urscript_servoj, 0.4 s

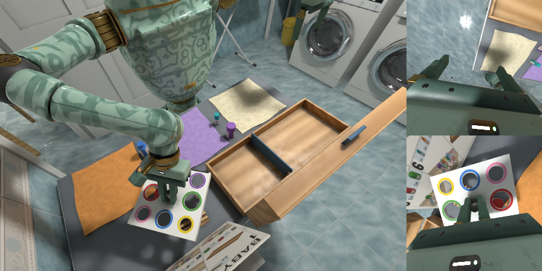R joints 118 43 -123 100 -132 88 -96, 569 -312 933, 30 -32 -90, -75 -66 -2, 16. L joints 5 133 1 118 151 -80 45, 387 385 1072, 0 0 -100, 0 -100 0, 110. Torso joints 285. Base. Camera 771 -288 1422, -52 27 -81, 56 83 -8
servoj([2.0564, 0.7563, -2.1505, 1.7527, -2.3063, 1.5279, -1.6835]) # right
rq_move(219) # right
servoj([0.0874, 2.3232, 0.0159, 2.0639, 2.6306, -1.3963, 0.7927]) # left
rq_move(0) # left
set_torso([0.285])
set_base([0.000, 0.000, 0.0000])

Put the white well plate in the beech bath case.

servoj([2.0346, 0.6490, -2.1120, 1.7811, -2.3032, 1.4713, -1.7426]) # right
rq_move(255) # right
